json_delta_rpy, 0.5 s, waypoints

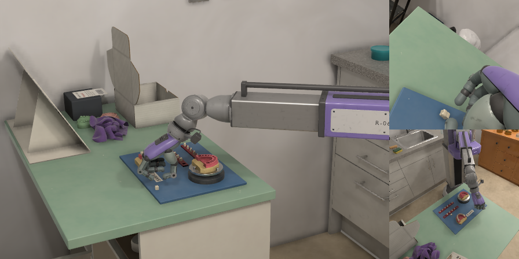R 789 -258 33, 0 -2 -100, 100 1 0, 7, tips 18 29 104, 18 66 105, 6 36 87, -9 31 78, -18 32 70. Base. Camera 889 1336 812, -12 -92 -37, -99 14 -2

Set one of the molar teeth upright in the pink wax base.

{"arm": {"position": {"x": 6.8, "y": 0.9, "z": -20.7}, "rotation": {"roll": 1.0, "pitch": 0.1, "yaw": 1.0}, "thumb": {"thumb_x": -0.1, "thumb_y": -0.2, "thumb_z": 0.0}, "index": {"index_x": -0.4, "index_y": 0.2, "index_z": -0.1}, "middle": {"middle_x": -0.1, "middle_y": -0.7, "middle_z": -0.2}, "ring": {"ring_x": 0.0, "ring_y": 0.0, "ring_z": -0.2}, "little": {"little_x": 1.2, "little_y": 0.3, "little_z": -0.1}}, "base": {"forward": -0.2, "left": 0.1, "turn_left": 0.0}}
